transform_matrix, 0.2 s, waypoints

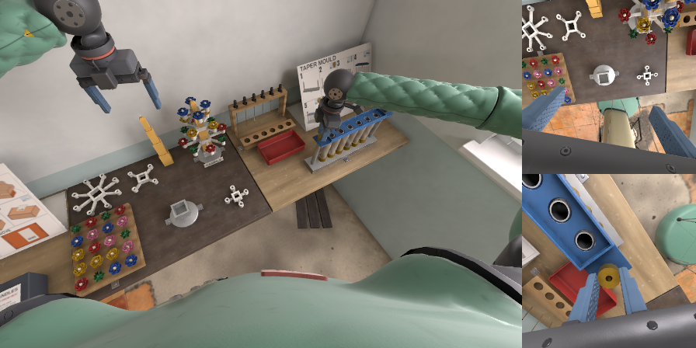R 654 -297 218, 0 0 -100, -100 5 0, 27. L 588 251 469, 0 0 -100, 0 -100 0, 110. Base. Camera 132 -9 841, 52 -6 -85, -12 -99 0
right matrix: -0.047 -0.999 0.002 0.654 -0.999 0.047 -0.002 -0.297 0.002 -0.002 -1.000 0.218; gripper: 0.027
left matrix: 1.000 0.001 -0.002 0.588 0.001 -1.000 -0.001 0.251 -0.002 0.001 -1.000 0.469; gripper: 0.110
base: 0.000 0.000 0.000

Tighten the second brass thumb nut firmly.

right matrix: -0.047 -0.999 0.002 0.654 -0.999 0.047 0.006 -0.297 -0.006 -0.002 -1.000 0.218; gripper: 0.000
